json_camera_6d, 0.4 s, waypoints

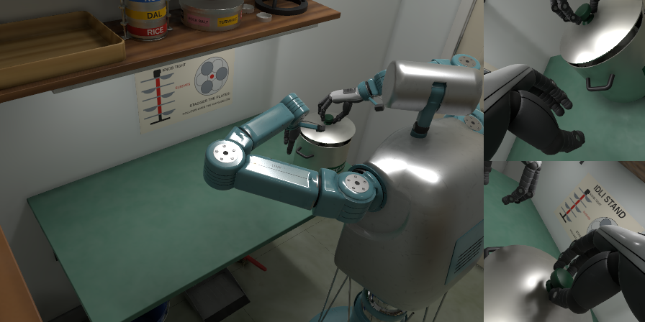R 298 -144 1479, -32 71 63, -92 -39 -3, 24, tips 12 29 123, 24 66 125, 3 69 125. L 151 -49 1371, -6 78 62, -9 61 -78, 34, tips 15 -22 124, 21 -71 126, 4 -71 125. Base. Camera 1042, 6 -78 -62
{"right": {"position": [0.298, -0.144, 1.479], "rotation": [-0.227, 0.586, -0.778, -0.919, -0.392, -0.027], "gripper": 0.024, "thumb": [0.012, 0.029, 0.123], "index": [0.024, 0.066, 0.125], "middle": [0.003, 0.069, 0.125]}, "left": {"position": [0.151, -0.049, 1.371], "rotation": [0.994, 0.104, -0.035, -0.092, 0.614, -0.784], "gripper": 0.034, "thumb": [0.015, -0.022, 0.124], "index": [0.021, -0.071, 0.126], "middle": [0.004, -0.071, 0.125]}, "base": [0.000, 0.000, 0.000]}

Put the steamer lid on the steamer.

{"right": {"position": [0.296, -0.131, 1.486], "rotation": [-0.226, 0.581, -0.782, -0.901, -0.430, -0.059], "gripper": 0.009, "thumb": [0.018, 0.063, 0.108], "index": [0.020, 0.044, 0.116], "middle": [0.005, 0.054, 0.120]}, "left": {"position": [0.151, -0.049, 1.371], "rotation": [0.994, 0.104, -0.035, -0.092, 0.614, -0.784], "gripper": 0.035, "thumb": [0.015, -0.021, 0.125], "index": [0.021, -0.071, 0.126], "middle": [0.004, -0.071, 0.126]}, "base": [0.000, 0.000, 0.000]}
